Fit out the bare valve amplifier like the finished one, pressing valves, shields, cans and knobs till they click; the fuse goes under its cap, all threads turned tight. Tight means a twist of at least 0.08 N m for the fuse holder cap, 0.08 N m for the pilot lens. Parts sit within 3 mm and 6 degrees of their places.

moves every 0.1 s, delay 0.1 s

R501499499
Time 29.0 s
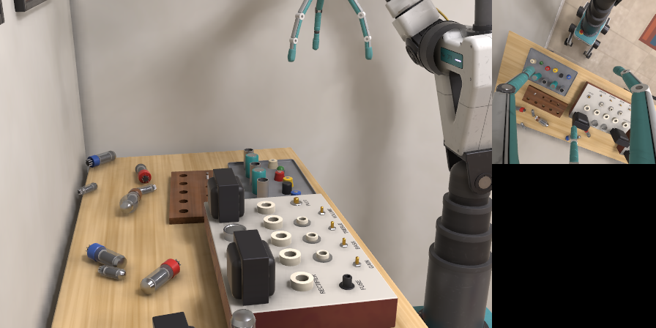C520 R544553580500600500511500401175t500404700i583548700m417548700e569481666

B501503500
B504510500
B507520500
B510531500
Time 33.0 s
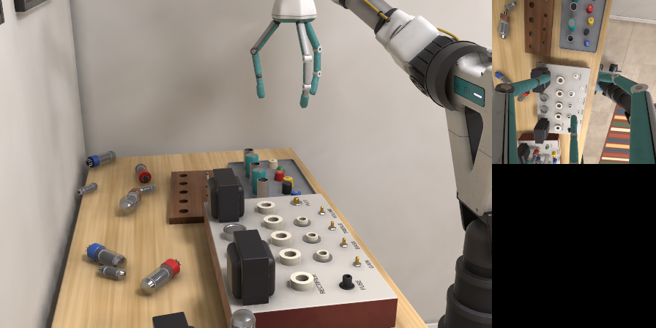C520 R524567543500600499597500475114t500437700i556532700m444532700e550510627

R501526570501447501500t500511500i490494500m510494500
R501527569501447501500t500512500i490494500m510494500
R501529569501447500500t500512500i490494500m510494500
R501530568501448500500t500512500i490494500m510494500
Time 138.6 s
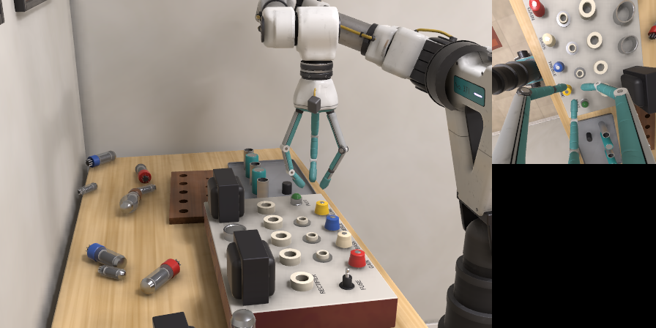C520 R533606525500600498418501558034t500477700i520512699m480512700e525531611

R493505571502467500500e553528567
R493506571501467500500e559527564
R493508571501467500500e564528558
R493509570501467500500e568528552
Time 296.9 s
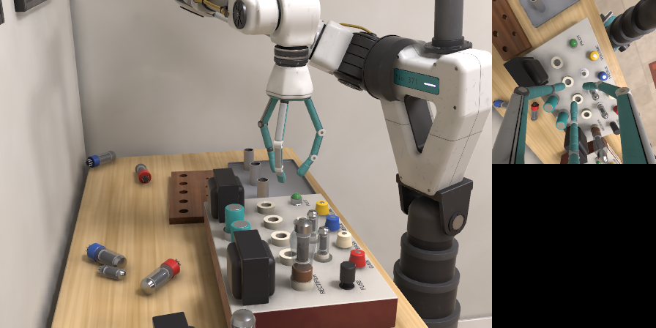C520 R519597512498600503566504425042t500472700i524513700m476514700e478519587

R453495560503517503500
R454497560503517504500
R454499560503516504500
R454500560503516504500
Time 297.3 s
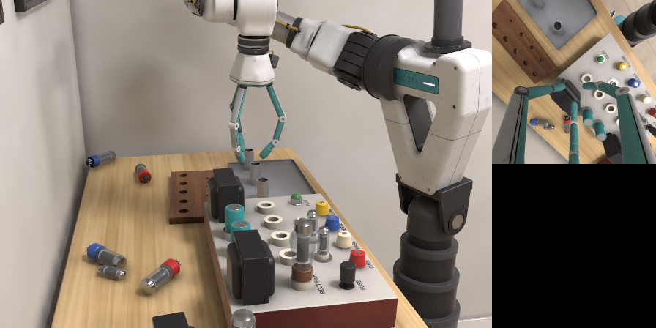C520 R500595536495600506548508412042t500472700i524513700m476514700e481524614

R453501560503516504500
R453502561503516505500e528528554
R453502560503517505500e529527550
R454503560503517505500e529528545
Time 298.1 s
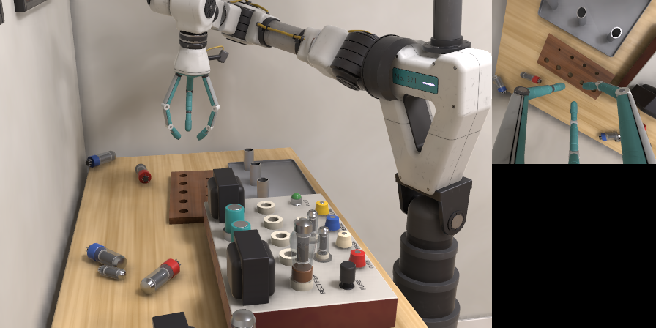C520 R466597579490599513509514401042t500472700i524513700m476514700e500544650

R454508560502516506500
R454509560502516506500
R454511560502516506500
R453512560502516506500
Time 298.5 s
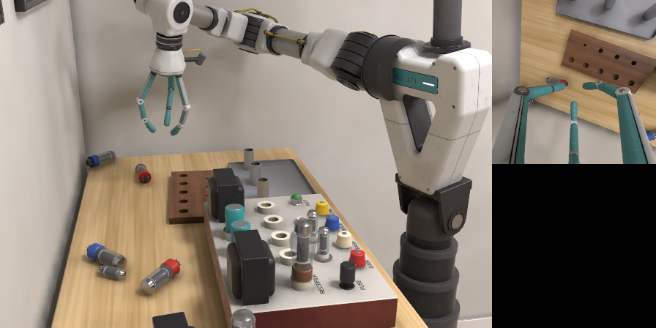C520 R449601600487598517489516402042t500472700i524513700m476514700e507551657

R454513560502516507500
R454514559501516507500
R454516559501516507500
R454518558501516507500
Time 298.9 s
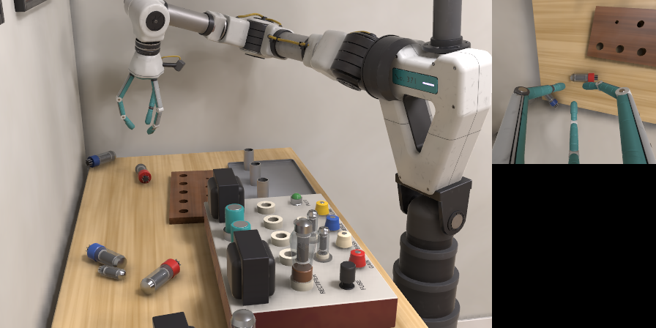C520 R434605619485597521472516405042t500472700i524513700m476514700e511555661

R455521557501516507500
R456524556501516508500
R459529552501515508500
R464534546501514507500
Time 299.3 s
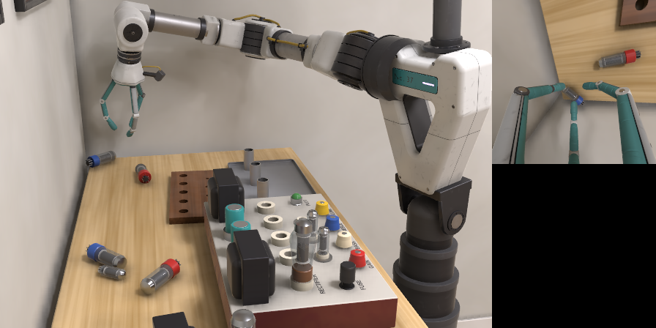C520 R416614642483595525450513414042t500472700i524513700m476514700e511556660

R475532531500511506500
R486526517500507505500
R494515506
R499506501
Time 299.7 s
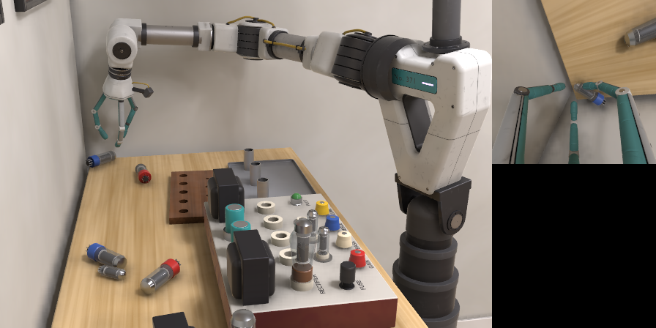C520 R407624653481594527440510421042t500472700i524513700m476514700e508556658

R501501499500501501500
hold
hold
hold
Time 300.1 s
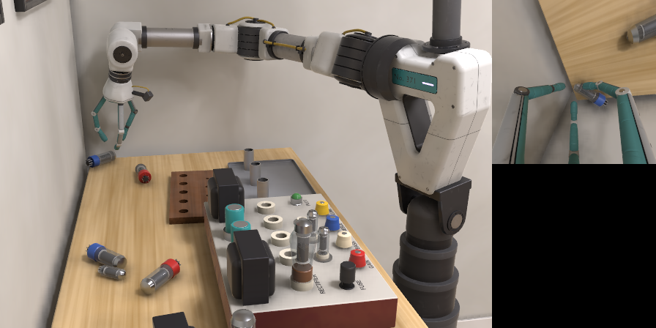C520 R407626654480594528438510422042t500472700i524513700m476514700e508556659

hold
hold
R502497499
hold
R501497499
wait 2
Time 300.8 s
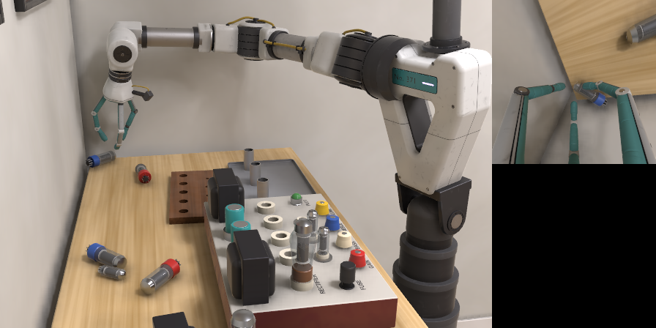C520 R407626654480594527438509422042t500472700i524513700m476514700e508556659

R502498499
hold
R501499499500500499500
R498502499500499497500
R496507499499499494500
R495513500499499491500
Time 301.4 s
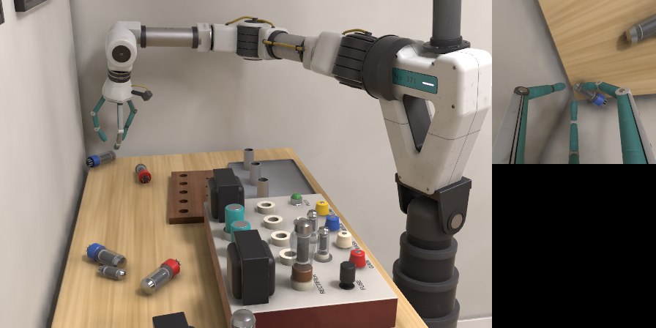C520 R406626653481594527439510422042t500472700i524513700m476514700e507556658

R495517501499499492500
R497519503
R499517504499500498500
R501512504
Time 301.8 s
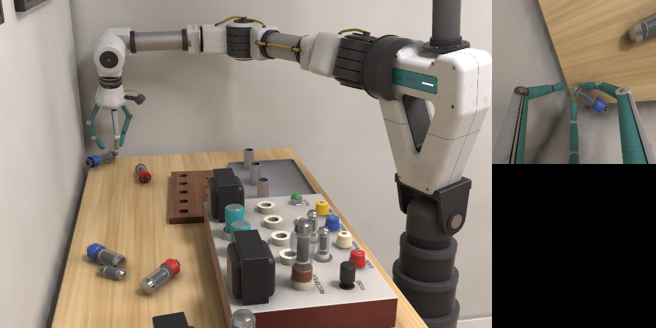C520 R404632654489596526441515421042t500472700i524513700m476514700e501555652

R501507502
hold
hold
hold
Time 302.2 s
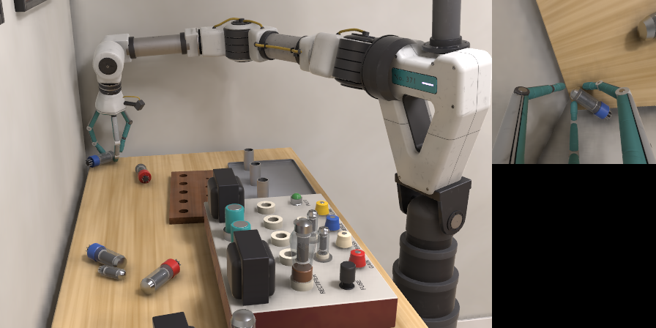C520 R404636655490596525441515421042t500472700i524513700m476514700e500555652

Ri498499501m502499501
hold
hold
Ri498499501m502499501
hold
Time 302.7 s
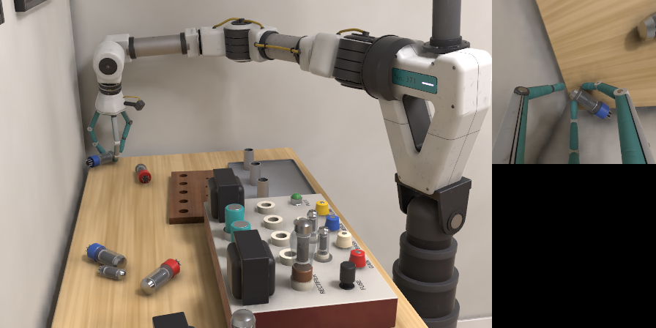C520 R404636655490596525441515421040t500472700i522512701m478513701e500555652

Ri498499501m502499501
Ri497499500m503498500
Ri496498500m503498500
Ri496498499m504498499
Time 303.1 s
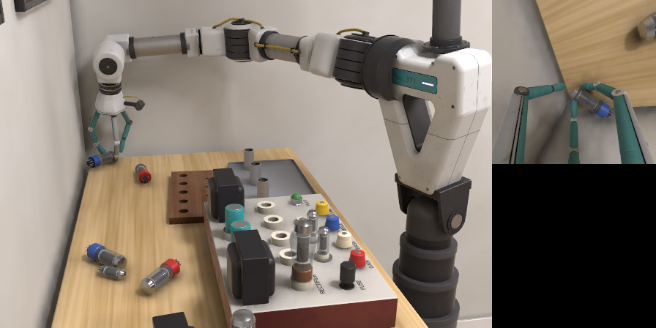C520 R404636655490596525441515421037t500472700i521512702m480512702e500555652

Ri495498499m505498499
Ri496499499m505499499
hold
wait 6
R504494502
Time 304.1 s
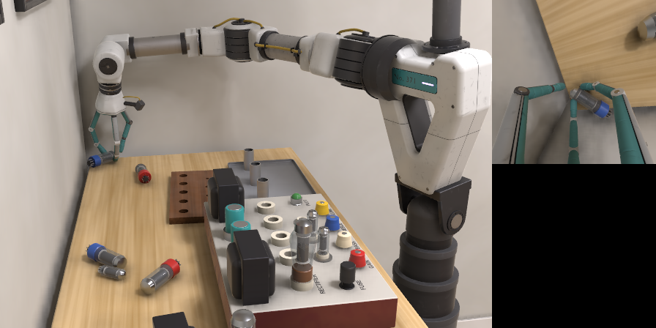C520 R404636655490596525441515421035t500472700i520510702m480510702e500555652

R507489505501500500500
R513480506501500498500
R520473504502501496500
R525471497502501494500
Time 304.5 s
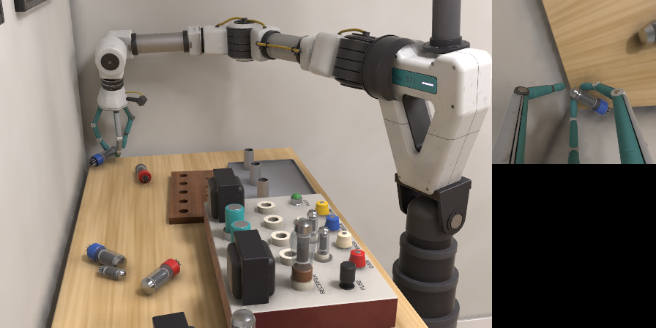C520 R407632657491596526441516421035t500472700i520510702m480510702e502555653

R528471489502501493500
R526473482500501491500
R523473478499501491500
R513470480498501492500
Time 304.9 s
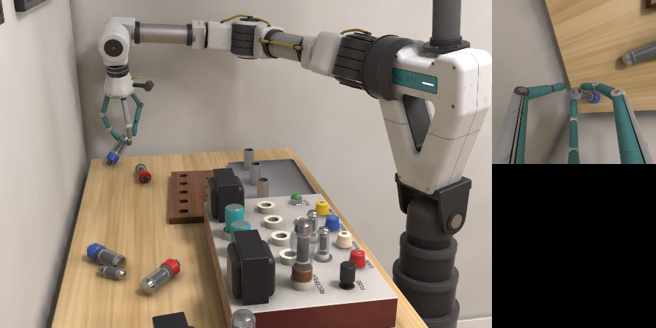C520 R415624654498596528441521422035t500472700i520510702m480510702e504554655

R507466485498500494500
R511466486494493497500
R520469483490486500500
R529476480487481502500
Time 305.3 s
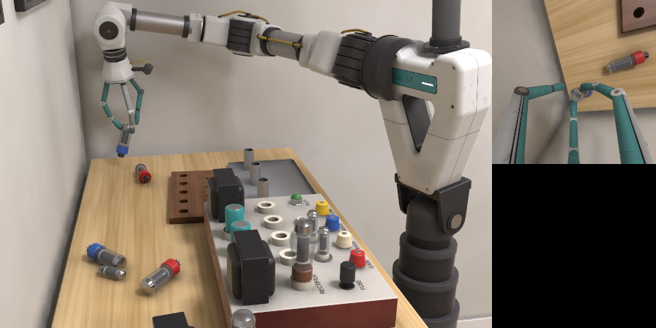C520 R420612647504597523446522419035t500472700i520510702m480510702e502552653

R533483478486479502500
R534492476487478500500
R534498475489477498500
R533504474499478496500
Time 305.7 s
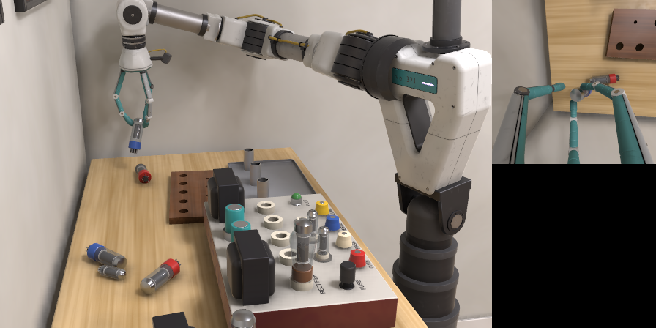C520 R430608638499600508468507405035t500472700i520510702m480510702e512556661

R532510472509479495500
R529517471518480496500
R526521474521481498500
R519520481518485499500
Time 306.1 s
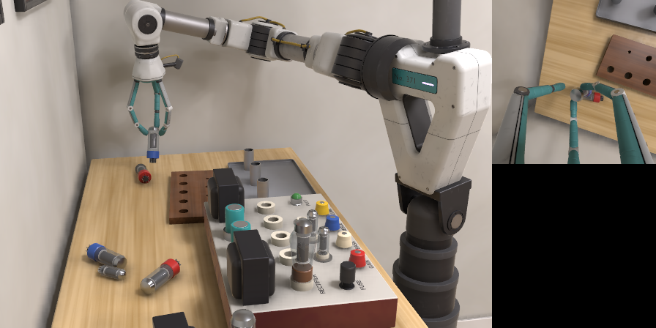C520 R440612630500598519494519402035t500472700i520510702m480510702e515557663

R512517489511489499500
R506511495505493500500
R503507498502497500500
R502504499
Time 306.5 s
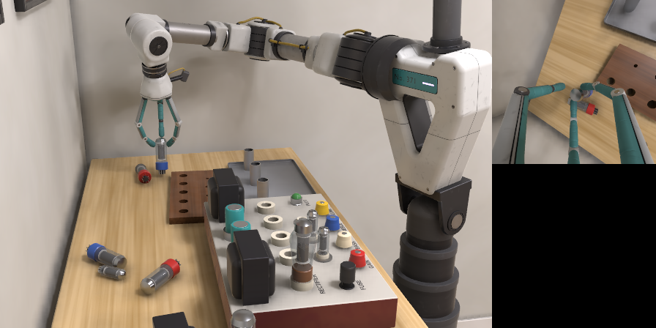C520 R444618627497595532507532406035t500472700i520510702m480510702e513557662

R502504499
R502503500
R502501500
hold
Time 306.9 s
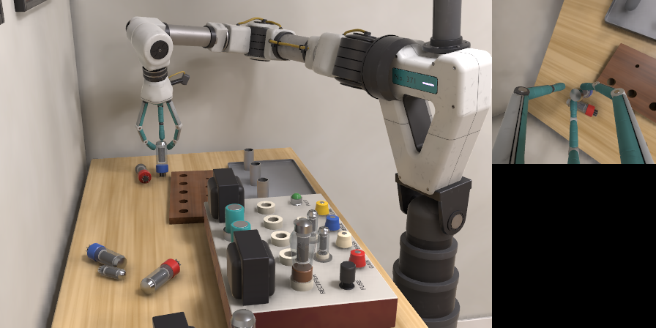C520 R444619627497594533507533406035t500472700i520510702m480510702e513557662

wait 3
R501498499
R501498497
R502498495
R502498493
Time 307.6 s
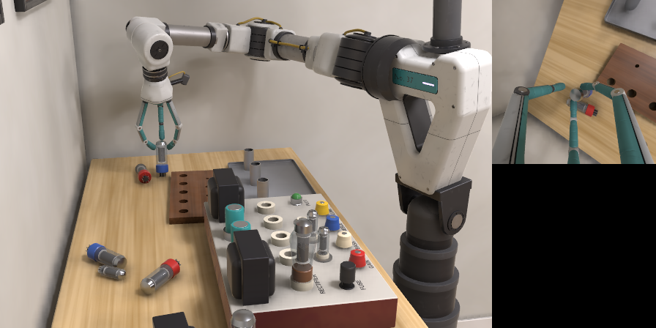C520 R444619627497595532507533406035t500472700i520510702m481510702e513557662

R502498492
R502499491
R502499490
R502499491
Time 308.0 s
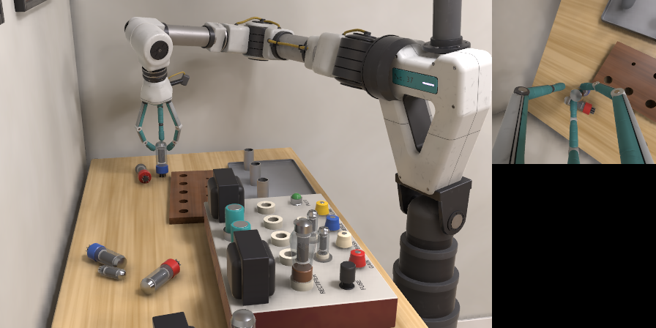C520 R444619624497595532507533406035t500472700i520510702m481510702e512557661

R502499493
hold
hold
hold
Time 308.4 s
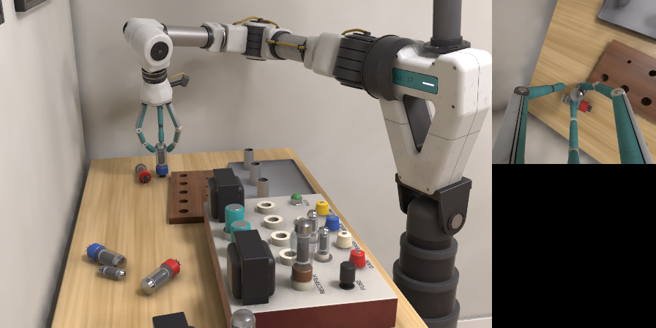C520 R444619622497595533507533406035t500472700i520510702m481510702e510556660

hold
hold
R501499500
R501500501
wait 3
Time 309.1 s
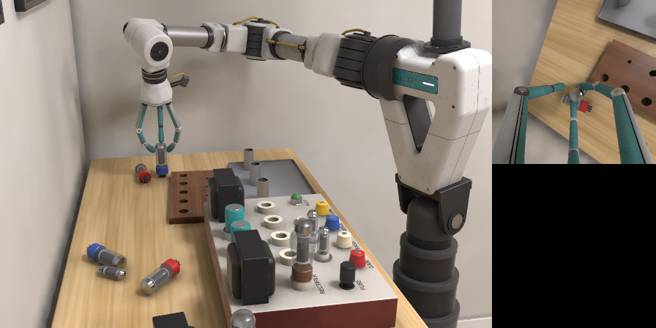C520 R444620622497595532507533406035t500472700i520510702m481510702e511557660

Ri497500500m503500500
Ri499500500m501500500
Ri501500500m499500500
Rt500498500i501501500m499501500
Rt500497500i502502500m498502500
Rt500497500i502502500m498502500
Rt500497500i504503499m496503499
Rt500499500m496503499
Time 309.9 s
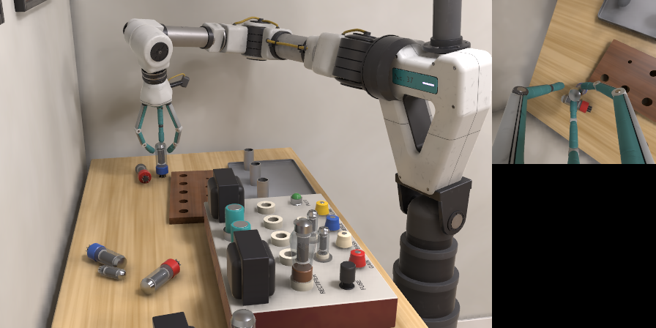C520 R444620622497595532507533406040t500470700i522511702m479511702e511557660

Rt500502499i501502498m498502498
Rt500504500m500501499
R501498499499500500500t500504500i499500499m501500499
R501499500496500500500
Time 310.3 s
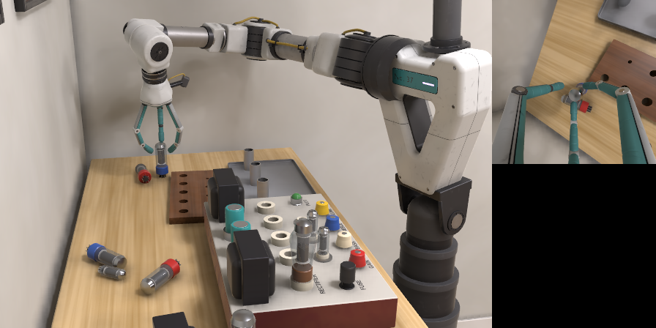C520 R444620622497595532507533406045t500470699i524513700m475514700e511557660

R501500501491500499500m501500500
R502502503483500499500m501500500
R502503504477500499500i499500500
R501502504478500499500
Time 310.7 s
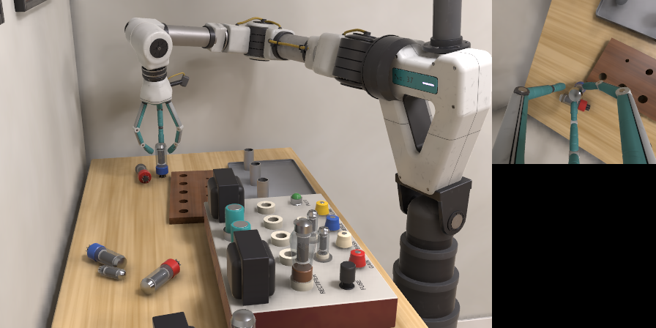C520 R444621622498597523507523403042t500473700i524513700m476514700e514557662

R501501502483500499500
R501500500490500500500
hold
hold
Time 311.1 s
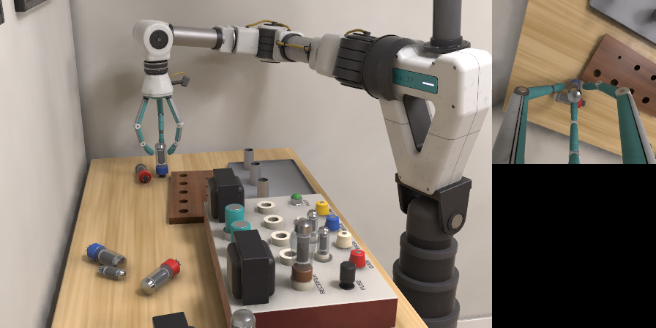C520 R444622621500600502507502400041t500473700i523513700m477514700e521560666

hold
hold
R501498499t500505500i495497500m505497500
R501498498
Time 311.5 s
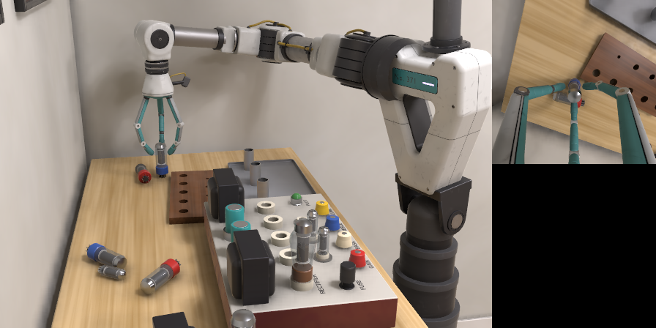C520 R444622621499600500507500400041t500473700i523513700m477514700e521560667

Rt500505500i495497500m505497500
Rt500505500i495497500m505497500
Rt500505500i495497500m505497500
Rt500501500i499500500m501499500
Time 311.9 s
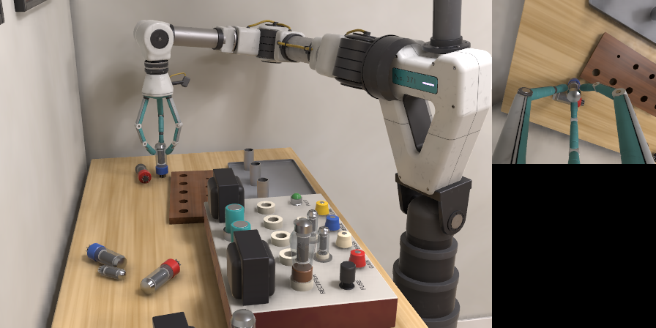C520 R444622621499600500507500400028t500479700i518510700m482510700e521560667

R501494500t500505498i493496497m507496497
R501487499t500510496i486492494m514492494
R502473498500499500500t500515495i481489493m519489493
R505462494500498500500i482490493m518490493
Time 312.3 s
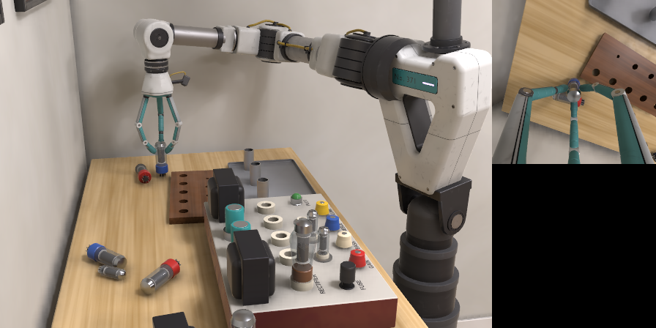C520 R444621621499600500507500400025t500481699i516509699m484510699e521560666

R512454483500495500500t500513496
R520453471500493500500i483489493
R526456461500492500500
R530461454500492499500
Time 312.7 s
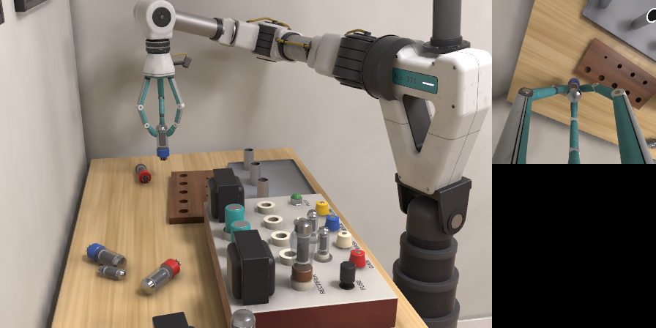C520 R447607616499600500512500401024t500481699i516509699m484510699e519558665

R533467451500492499500
R534471448500492499500
R535474447500492499500
R536477447500492499500
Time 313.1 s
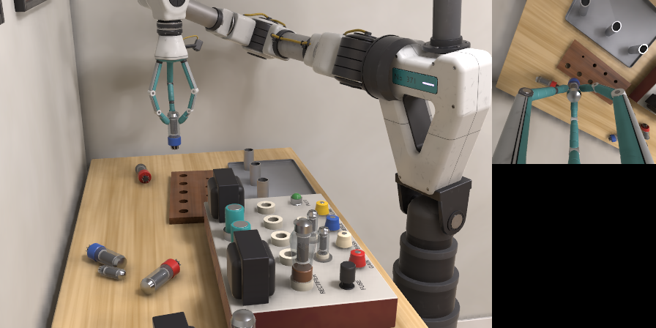C520 R458595600499600500521500402024t500481699i516509699m484510699e513555661

R536479446500492500500e477486482
R537481446500492500500
R537483445500492499500
R537486445500492499500e475482472
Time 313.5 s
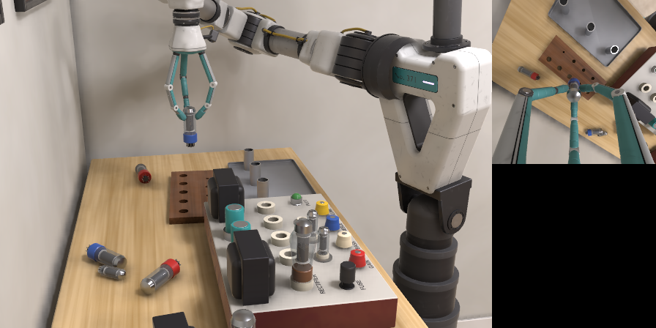C520 R469587581499600501531501405024t500481699i516509699m484510699e504550654

R536487444499492499500e474480470
R537488445499492499500e475478467
R538489444499492499500e474478462
R538492444500492499500
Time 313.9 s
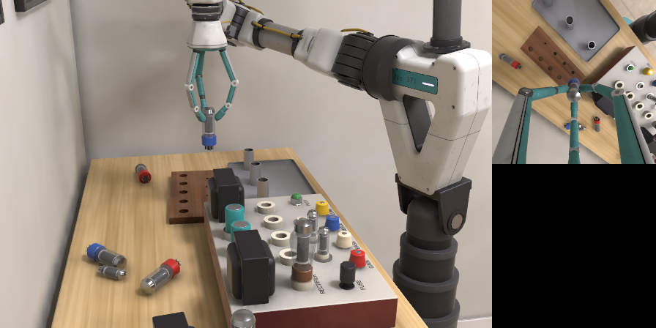C520 R482583562500600501540501408024t500481699i516509699m484510699e493543643

R538495444500492500500
R537498444499492500500
R538501444499492500500
R538505444499492499500m517489493e481484447
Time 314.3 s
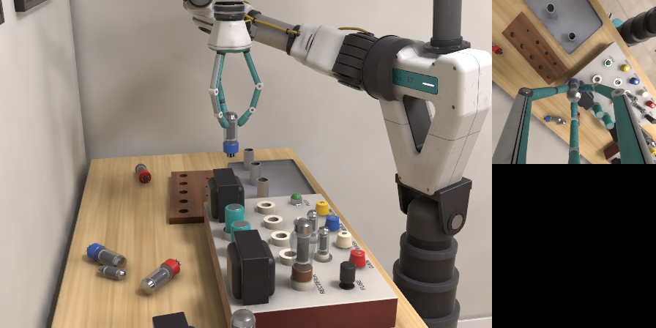C520 R494581542499600501549501413024t500481699i516509699m484510699e483534625

R537510445499492499500
R535516447499492499500
R531526453500493500500
R526534461500493500500
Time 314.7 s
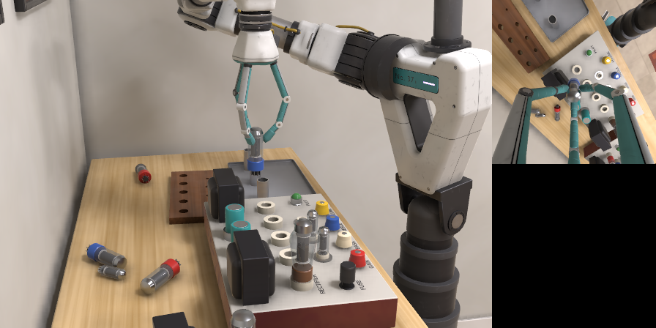C520 R507585523500600501557500418024t500481699i516509699m484509699e477528604

R518533475499494500500
R510526488
R504515496499498500500
R502506499
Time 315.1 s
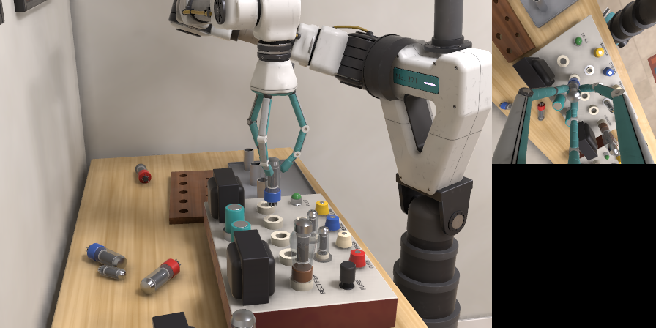C520 R513595513500600501562501422024t500481699i516509699m484509699e474531590

hold
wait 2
R502502500
R502506501
R502510501
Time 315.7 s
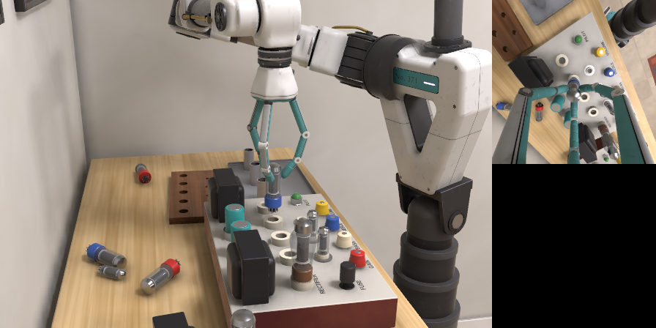C520 R514598512500600500563500422024t500481699i516509699m484509699e473532590

R502512501
R502511500499500500500
R502510499
R501508499
